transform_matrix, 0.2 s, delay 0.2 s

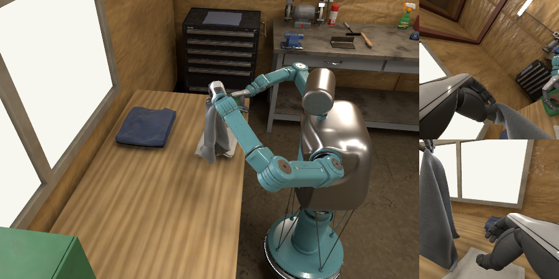R 504 -205 1032, 20 65 -73, 97 -3 25, 39, tips 15 20 124, 21 74 125, 4 74 125. L 564 38 1270, 28 -61 -74, -31 67 -67, 0, tips 15 -43 122, 20 -59 126, 3 -54 124. Base. Camera 409 1161 1979, 12 -76 -64, -99 -16 1
right matrix: -0.139 0.969 0.204 0.504 0.758 -0.028 0.652 -0.205 0.637 0.245 -0.731 1.032; gripper: 0.039; thumb: 0.015 0.020 0.124; index: 0.021 0.074 0.125; middle: 0.004 0.074 0.125
left matrix: -0.906 -0.315 0.282 0.564 -0.423 0.672 -0.608 0.038 0.002 -0.670 -0.742 1.270; gripper: 0.000; thumb: 0.015 -0.043 0.122; index: 0.020 -0.059 0.126; middle: 0.003 -0.054 0.124
base: 0.000 0.000 0.000

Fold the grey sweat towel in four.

left matrix: -0.914 -0.307 0.264 0.568 -0.405 0.696 -0.594 0.039 -0.001 -0.650 -0.760 1.251; thumb: 0.021 -0.074 0.104; index: 0.020 -0.032 0.113; middle: 0.005 -0.043 0.118
